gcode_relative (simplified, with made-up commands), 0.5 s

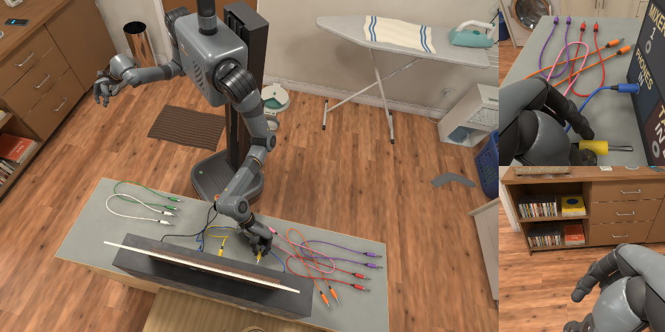R 484 -254 169, 46 30 -83, 32 -93 -16, 11, tips 17 27 124, 25 65 125, 6 44 75, -13 40 67. L 243 661 49, 37 44 -82, 88 -45 15, 2, tips 16 -34 123, 25 -59 125, 6 -45 64, -14 -43 57. Base. Camera 456 823 1076, -32 -41 -85, -83 56 5

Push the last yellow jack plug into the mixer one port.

T1 G91 G1 X0.0 Y0.0 Z0.0 A0.0 B0.0 C0.0 S11.1
T2 G91 G1 X-67.7 Y29.4 Z49.3 A0.5 B-0.5 C-0.8 S0.0
T2 M100 (thumb) 0.4 -1.3 0.3
T2 M100 (index) 0.5 1.5 -0.7
T2 M100 (ring) -0.1 -0.2 1.0
